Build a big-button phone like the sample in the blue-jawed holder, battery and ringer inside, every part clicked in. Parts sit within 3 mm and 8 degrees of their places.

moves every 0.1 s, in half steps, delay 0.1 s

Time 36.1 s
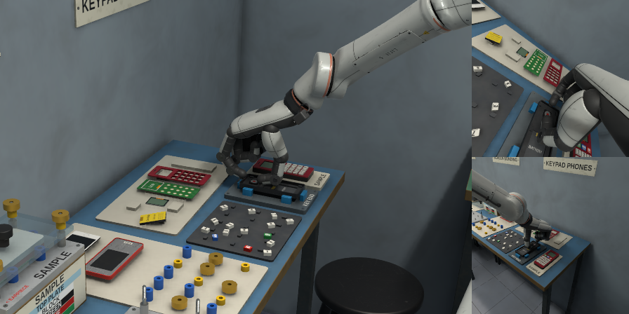C523 R515671629495600502407495536015t525536654i526580652m509564589r486561580l469559572e615553563

R491534502
R491528502
R491520502
R491512502
R491504502
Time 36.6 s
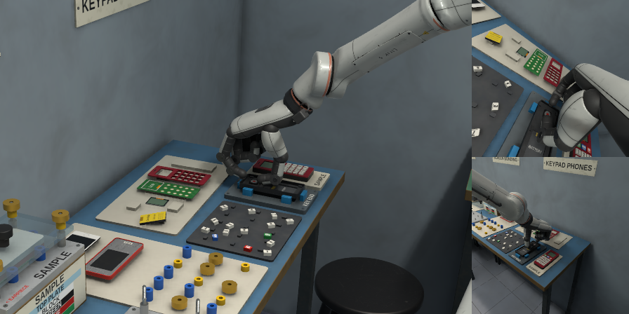C523 R515671629496600501407496536015t525536655i526580652m509564589r486561580l469559572e615553563

R491504502
hold
hold
R493498504
R493492504
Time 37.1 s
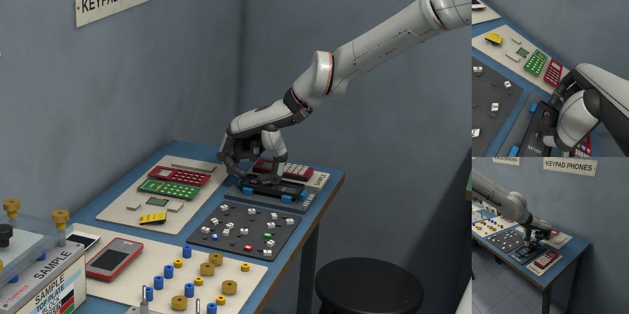C523 R515671629496600501407496536015t525536656i526579653m509564589r486561580l469559572e616553563

R493492504
hold
R494500502
R494502502
hold
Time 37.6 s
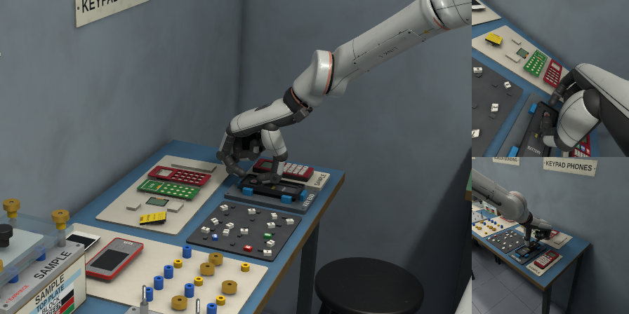C523 R515670629496600501407495536015t525535656i526580654m509564589r486561580l469559572e616553563

hold
R500500500500500500500
hold
hold
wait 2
R498496501
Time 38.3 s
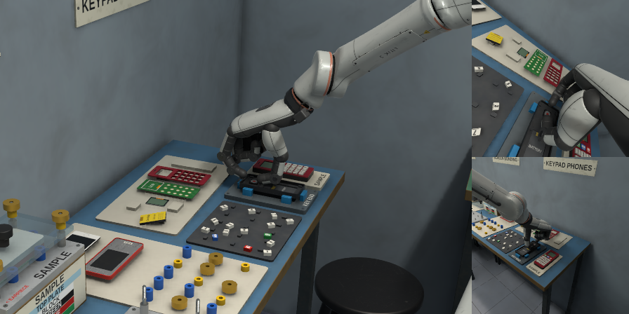C523 R515671628496600501407496536013t524537656i526580654m509564589r486561580l469559572e616553563

R498492501501500502500
R497488500504500507500
R496486501506498513500
R491490502506498516500
R490496506506500516500
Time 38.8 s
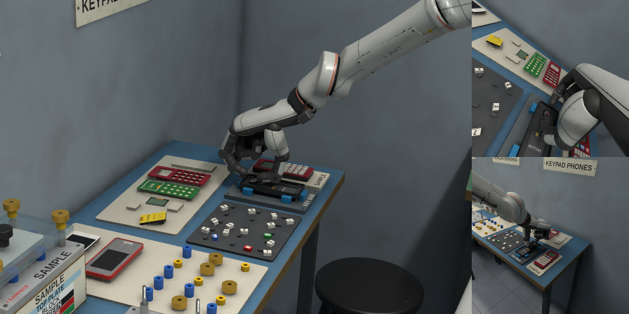C523 R515669628491600503407490535012t524538656i526580654m509564589r486561580l469559572e618552561

R492508506505502509500t501507499i500502501m500500501r500500501l501500501
R498508504t500502500i500501501m500500502r500500502l501499502
Rt499500502i499505502m499498515r500497513l501496511
Rl501497510
hold
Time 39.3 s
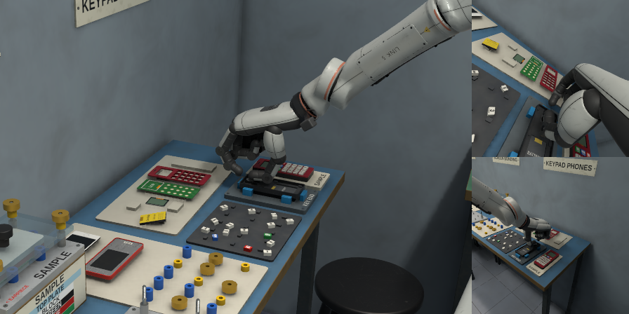C523 R513669629484598507408483535003t525548653i526582655m509563594r486559584l469557576e618552562

Ri500501501r500500503l501500503
Rm500500502
R506496498
R510494497
R513494494m500501501
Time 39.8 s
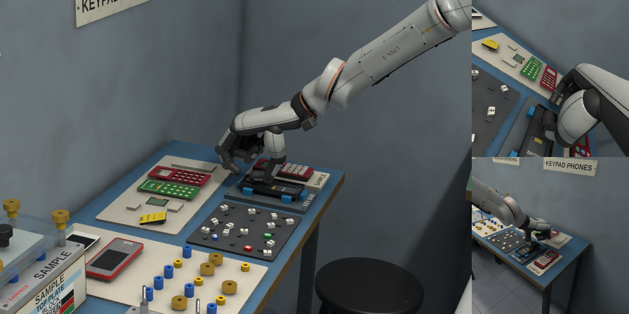C523 R513669629484598507408483535005t524547655i525586657m509561605r486558593l470555584e618552561

R518496493
R513498494
R506498498
hold
hold
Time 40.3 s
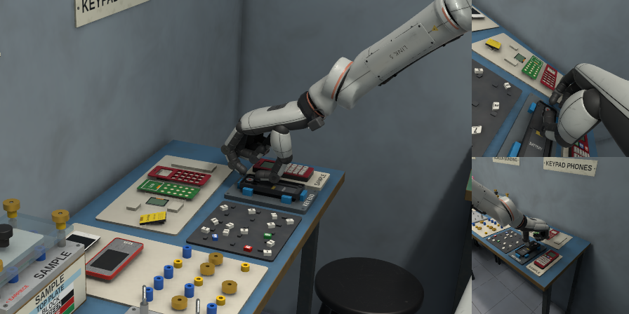C523 R516668628484598507408482535005t524547655i525586657m509562606r486558593l470555584e621551560

R500506500
R500510500
R500510500
R500504500
R498502501
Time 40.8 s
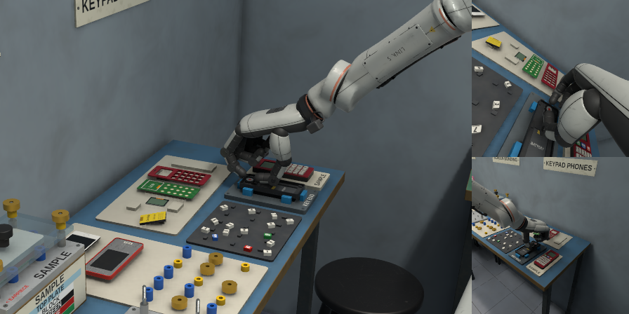C523 R516670628484598507408483535005t524547655i525586657m509562606r486558593l470555584e620551561

R496500501
R494500502
hold
R498498501
hold
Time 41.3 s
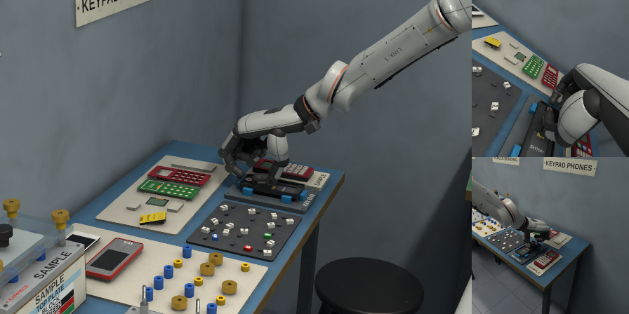C523 R515671629484599507408483535006t524547654i525586657m509562606r486558593l470555584e619552561

hold
hold
R502496499
R503494500t501502500
R501492502
R498492501
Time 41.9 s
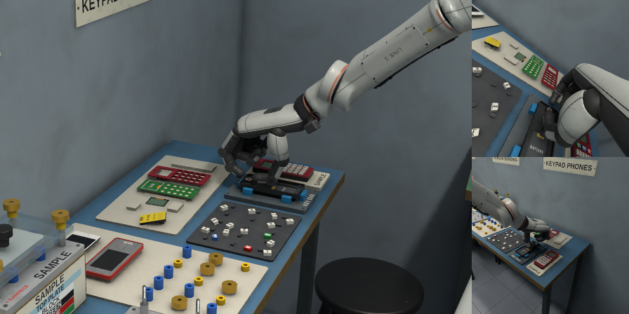C523 R515670629484598507408483535006t524547655i525586657m509562606r486558593l470555584e619552561

R490494506t500502500
R479496510
R482498510t500505498
R488500508t500510496
R491504505t500513495
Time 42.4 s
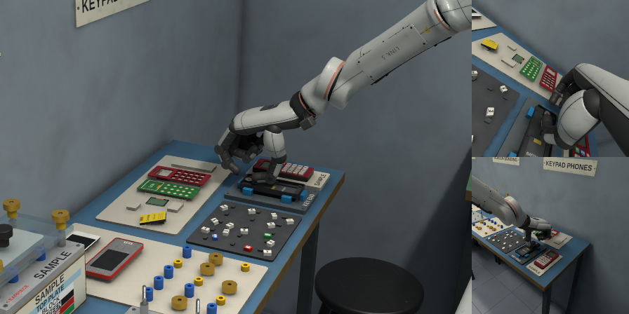C523 R513669630484599506408483535014t525538658i525586657m509562606r486558593l470555584e617552562

R491506505t499516495
R491506502t499518495
R492504499t500519495
R494500500t501520494
R497500500t502520494
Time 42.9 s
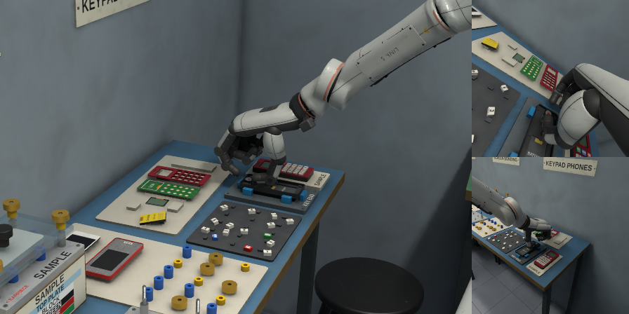C523 R513670629485599507408483535012t523540656i525586657m509562606r486558593l470555584e617552562

R498500501t502520493
R500500500t503520492
R500500500
R500500500t503517493
R498498501
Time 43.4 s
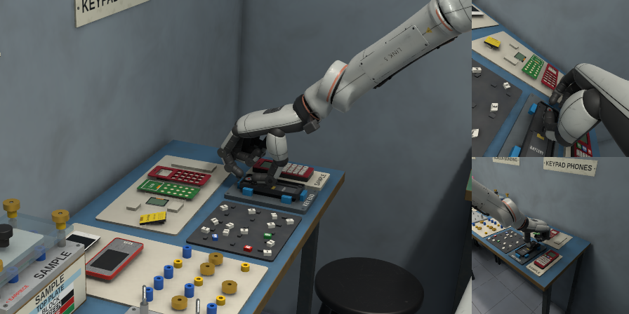C523 R515671629484599507408483535005t523548655i525586657m509562606r486558593l470555584e618552561

R497498500
Rt502512494
Rt502511495
Rt502509496
hold
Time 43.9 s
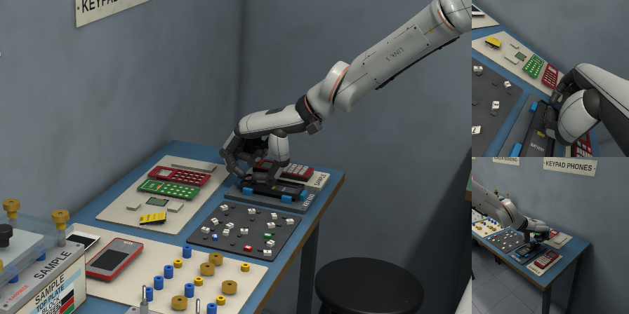C523 R515670628484598507408482535000t524553652i525586657m509562606r486558593l470555584e619552561

R494502502t502506498
Rt501505499
Rt501499500i499504499
R497502500t501494501i499507499
Rt500492502
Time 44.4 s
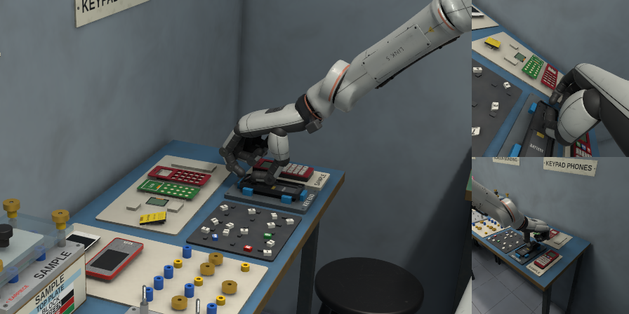C523 R515670629484598507408482535001t525552652i525587657m509562606r486558593l470555584e619552561

R502500499t500491502
Rt499493501
R504496499t499495501
hold
hold
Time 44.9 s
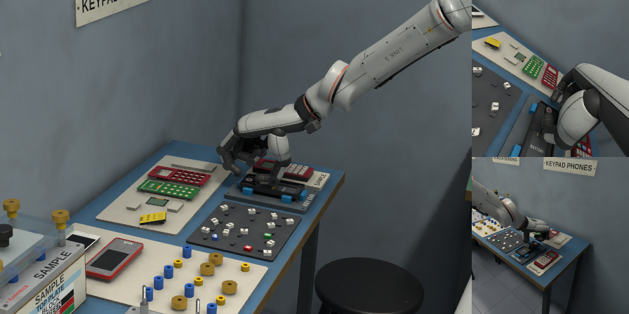C523 R515670629484598507408483535016t525540654i525593656m509562606r486558593l470555584e619552561

R502498499
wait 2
R502492499
R503488500
R495486504
R487490506
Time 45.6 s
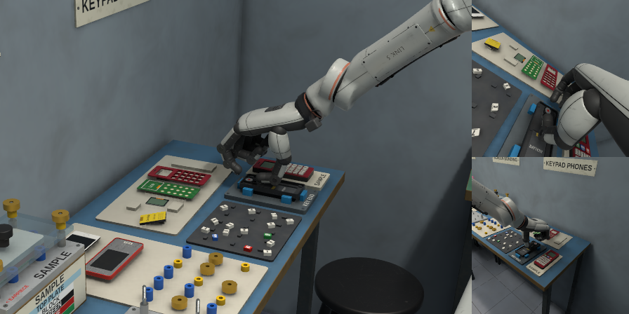C523 R515669629484598507408483535016t524540655i525593656m509562606r486558593l470555584e620551560

R480496507
R481500508
R487502506
R494504502
R497502500
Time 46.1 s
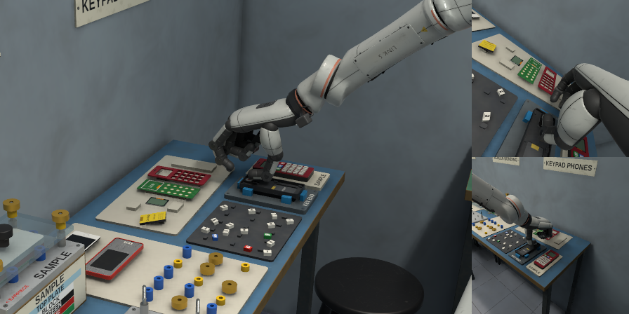C523 R511669630484599506408483535016t524540655i525593656m509562606r486558593l470555584e617553562

R500502500
R500502500
R502504499
hold
hold
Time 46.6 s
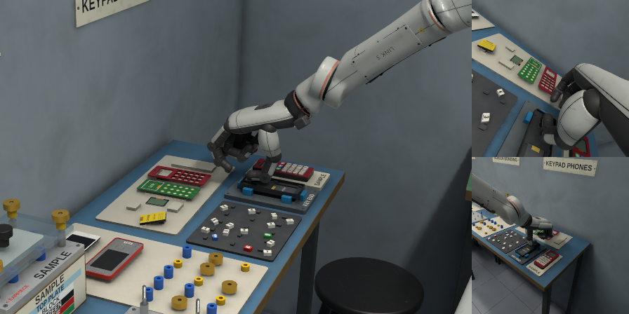C523 R510669631484598507408483535016t524540654i525593656m509562606r486558593l470555584e616553563

R500502500
hold
hold
R500500500
R498500501
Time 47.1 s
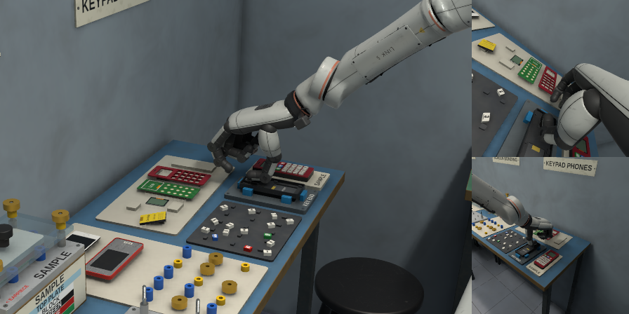C523 R510669631484599507408483535016t524540654i525593656m509562606r486558593l470555584e616553563

R497500503
R497500503
Rt499499501
R500502500
R503502497
R505502496
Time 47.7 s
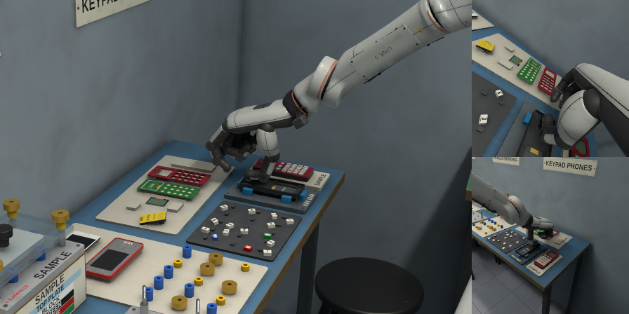C523 R509669631484598507408483535016t524540654i525593656m509562606r486558593l470555584e616553563

R507502496
R507502496t500498502
hold
R503502497
hold
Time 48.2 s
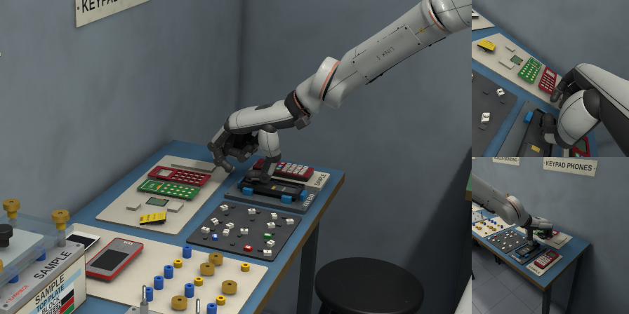C523 R510669631484598507408483535015t524542654i525593656m509562606r486558593l470555584e616553563

hold
R505502496t501496502
R506502495
R506502495
R506502498t501497501
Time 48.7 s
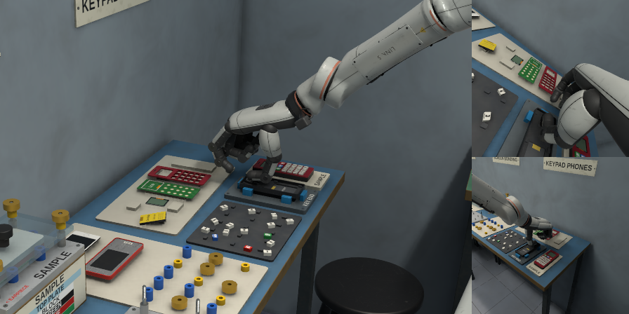C523 R511669630484598507408483535016t524540655i525593656m509562606r486558593l470555584e617553562

Rt500497501
R503502497
hold
hold
R504502499
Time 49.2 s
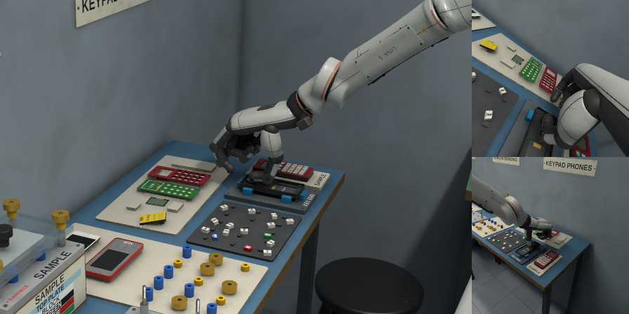C523 R511669630484598507408483535017t524539655i525593656m509562606r486558593l470555584e617552562

R506504498
R507504496t500498501
R507504496
hold
hold
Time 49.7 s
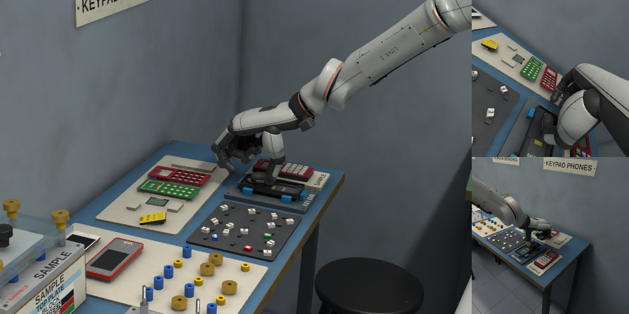C523 R512670629484598507408483535017t524539654i525593656m509562606r486558593l470555584e617552562

hold
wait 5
Rt500499502
hold
R502502499
R500502497
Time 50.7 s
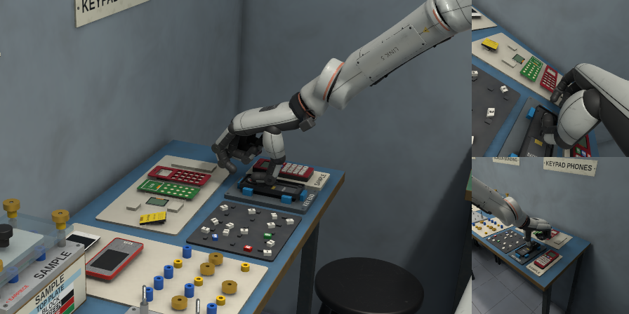C523 R512670629484598507408483535017t524540655i525593656m509562606r486558593l470555584e618552562

hold
R499504496
R500500494t501499501
R502498496t501501500i500499500
R506496498499500498500t501505500i500496501
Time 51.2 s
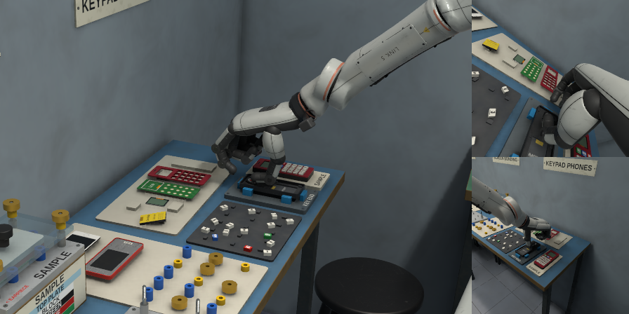C523 R512669629484598507408483535017t524539655i525593656m509562606r486558593l470555584e618552561

R511494501496500495500
R516492500495500494500t500504499i500495500
R517496499496500493500t500502499i501494499
R515500496498500494500t500502500
R510502497
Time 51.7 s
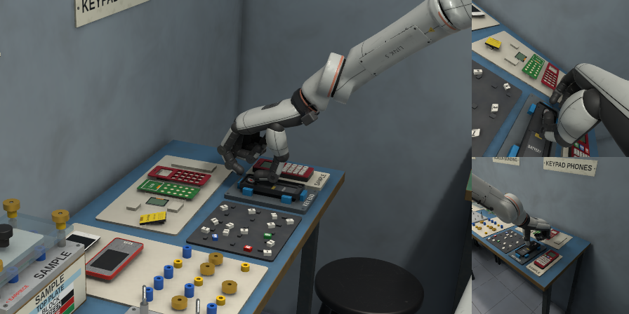C523 R516669628489599504407489536007t524545655i525586656m509562606r486558593l470555584e619552561

Rt500503500
Rt500499499
Rt500501499i500497499m500500498r500500499l500500499
Rt500502500i500499500m500500499r500499501l500500501
Rt500503500i500498500r500499500l500500499
R503502497501498504500t500500501i500501500m500500501r500500501l500500501
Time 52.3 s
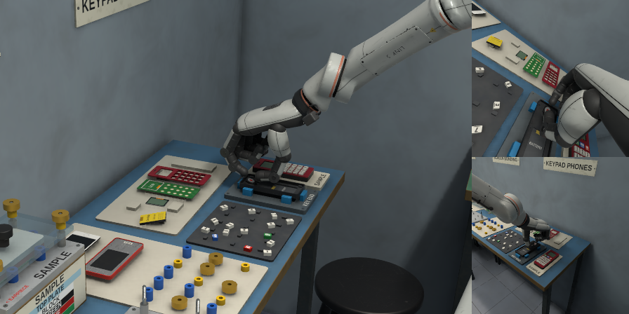C523 R516669628490599503407489536004t524548654i526584656m509562604r486557594l470555584e619552561

R505504496503498510500t500501500
R507504499505500512500
R508504501t500501500i500500501
R506504500
R506502498
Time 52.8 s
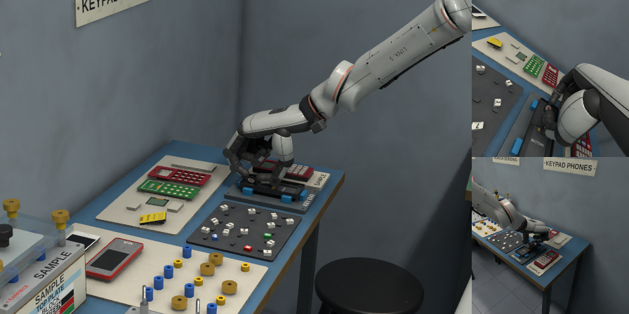C523 R517670628483598506408482535003t525549655i526585657m509562605r486557594l470555585e620551561

R507502496
R507502496i499499500
R507502496
R507502496
R509500498
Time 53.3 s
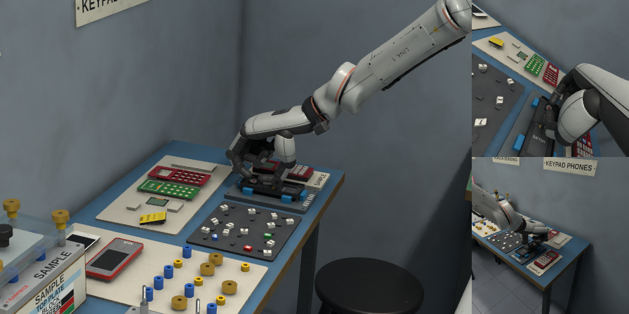C523 R518671627483598506408482535001t525550654i525585657m509562605r486557594l470555585e621551560

R509500498t500498501
hold
Ri500499499
Rt499497501
hold
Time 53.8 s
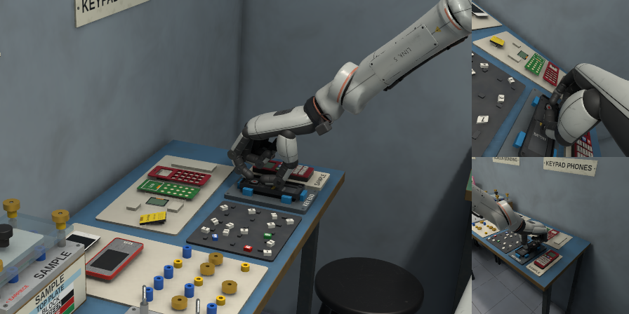C523 R519671627483598505408483535002t525550654i525585657m509562605r486557594l470555585e621551560

hold
R502496499
R502494499t500497502
R499490498498500494500
R497488500495500488500t500498501
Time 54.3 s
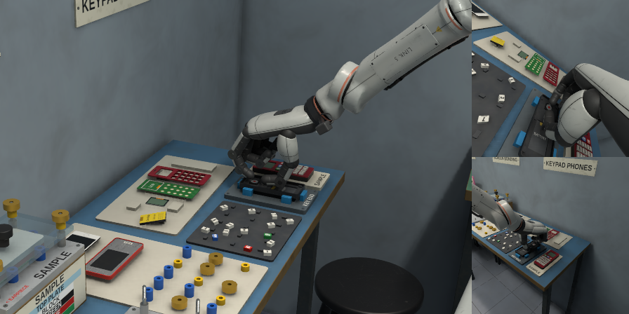C523 R520670627484599505408483535004t524548655i525585656m509562605r486557594l470555585e622551559

R491490505497500490500t500500499
R481494508t500502499
R478498508
R481500506
R488500505
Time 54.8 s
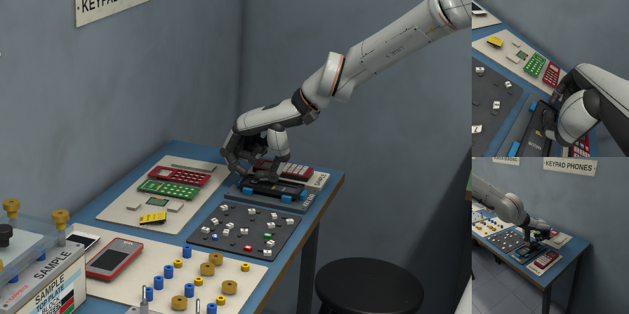C523 R516669628490599503407490535003t524549655i525585656m509562605r486557594l470555585e619552561

R496504501
Ri501500500
R502500499m499500501
hold
Ri499500500m500500501
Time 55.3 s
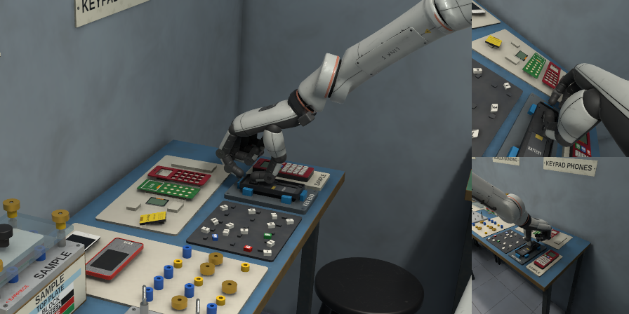C523 R514670629490599503407490535002t524549655i526585657m508562606r486557594l470555585e617552562

Rm501500500
hold
hold
R503502500
R503506500t500499500
R502510499
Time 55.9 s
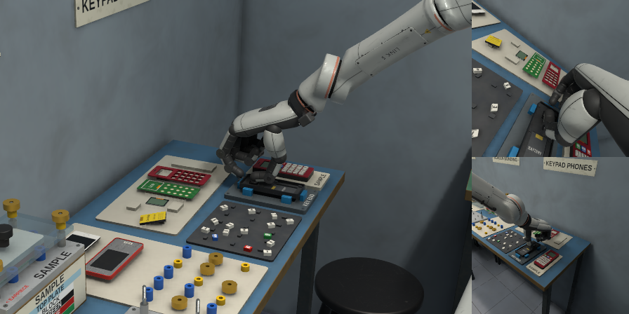C523 R514670629490599503407489535002t524550654i525585657m509562606r486557594l470555585e617552562

R500512500
R500514500
R500514500t500498502
R500514500t500498503
R500514500
R500512500t500498504
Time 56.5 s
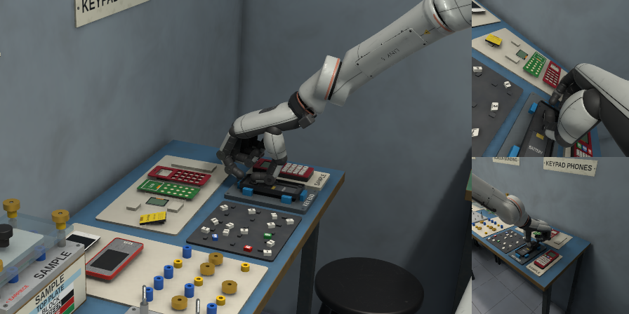C523 R515671629490599503407489535002t525550652i525585657m509562606r486557594l470555585e617553563

R500508500
R500504500t499497505
R499500498t499497505
hold
R500502500t499497503
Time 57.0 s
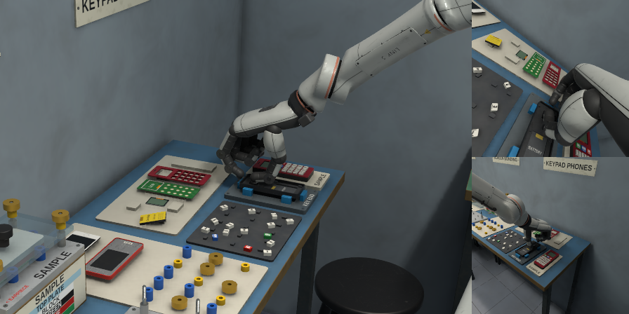C523 R514670629490599503407490535002t525550655i525585657m509562606r486557594l470555585e617552562

Rt499497503
Rt499497502
Rt499497502
R502504499t499497501
R502500499
R502496499
R503492500t499496501
R498482494t500491500i499506500
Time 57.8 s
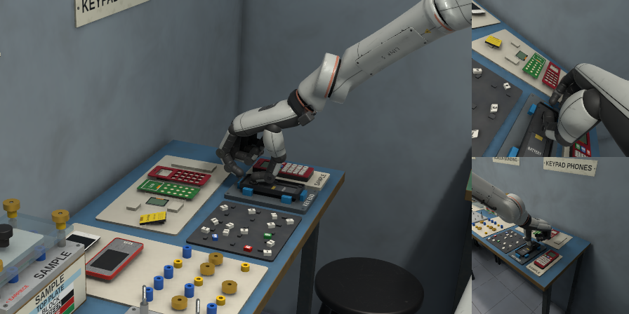C523 R514670629490599503407490535005t524547657i525585657m509562606r486557594l470555585e618552562

R488470486499498498500t500489499i499511500
R466468466498492494500t500487499i498515500
R441476443497484490500
R424484428496480485500t499496499
R420490424496480485500t500499499
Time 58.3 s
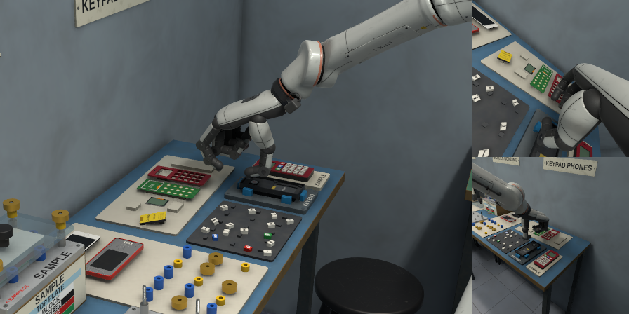C523 R505664619496600501404496527027t523532656i523600657m509562606r486557594l470555585e616552560

R421494422497480487500
R420498421497480487500
R420502421495482488500
R420508421495482488500
R429512429497482490500
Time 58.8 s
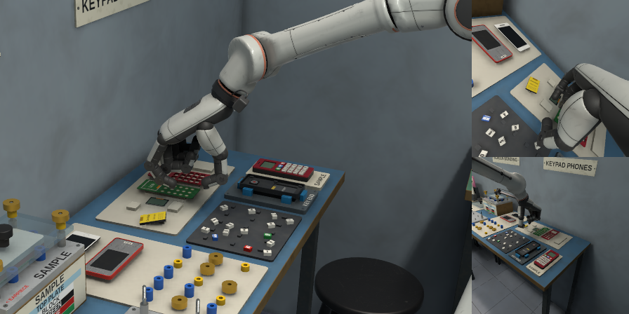C523 R483663598511599498401511510028t523532655i523601657m509562606r486557594l470555585e600559561

R444518443498486491500
R461520460499490496500
R475522477499494498500
R488514489
R497506497
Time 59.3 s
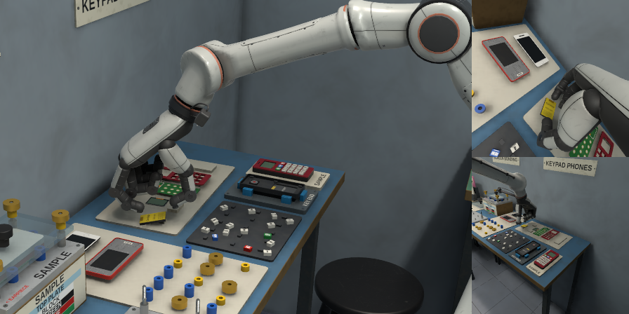C523 R471669586519598499402518499028t523532655i523601657m509562606r486557594l470555585e585569560

hold
hold
hold
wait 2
R504496502
hold
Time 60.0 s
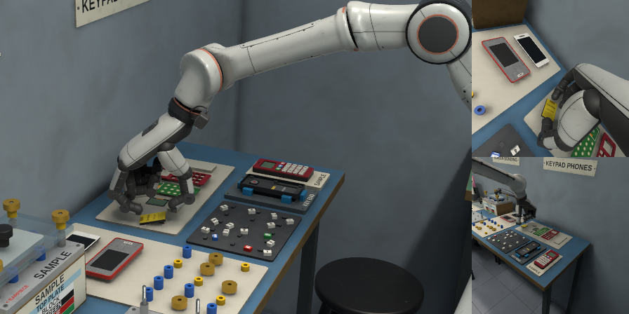C523 R471669586518598498402518499028t523532655i523601657m509562606r486557594l470555585e586568560

hold
hold
R497502505501500502500
R494506508504500502500
R494508508
R495510507
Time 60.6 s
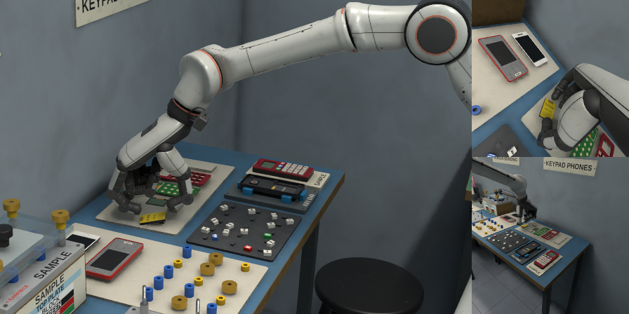C523 R470670587517599500401517500028t523532655i523601657m509562606r486557594l470555585e585569560

R500512506
R503512503
R503508500
R503506500t500506500i500498500
Rt501508500i501495500
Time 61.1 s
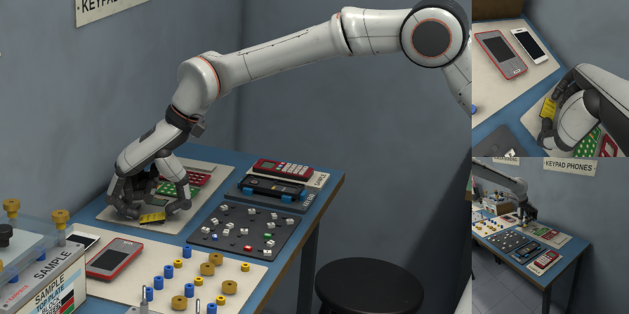C523 R469674588517599500401517500028t523532655i523601657m509562606r486557594l470555585e583570561

R503500500
Rt500500499i500499499
Rt500502498i500497498m500500498r500500498l501500498
Rt500505498i501494498m500499495r500500496l501500496
R503494500t500506498i501493498r500500496
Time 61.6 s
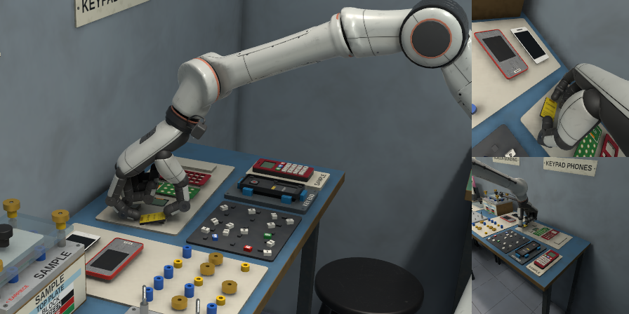C523 R469674588517599500401517500024t524535654i523600656m509562605r486557593l470555584e583570561

R507476502m500500495r500500496l501501496
R518456509498502501500m500500495r500500496l501501496
R542446522500506503500r500500496
R569452536500512503500m500500496r500501496l500501497
R590468544501516504500m500500496r500501496l500501497
